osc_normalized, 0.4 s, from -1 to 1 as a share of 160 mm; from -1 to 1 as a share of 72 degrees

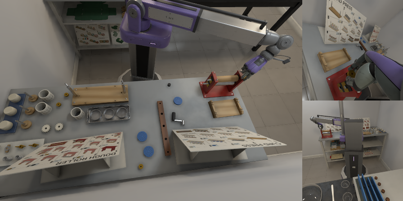R 315 703 1037, 0 1 -100, 72 -70 0, 16, tips 15 30 122, 23 59 122, 6 62 122, -8 29 65, -17 31 57. Base. Camera 903 176 1705, -44 -1 -90, -16 98 7

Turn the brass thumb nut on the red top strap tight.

[0.000, -0.002, -0.001, 0.000, 0.000, -0.003, 0.97, -0.009, -0.061, 0.033, 0.005, 0.030, 0.008, 0.004, 0.023, 0.014, 0.000, 0.000, 0.000, 0.000, 0.000, 0.000, 0.000, 0.000, 0.000]
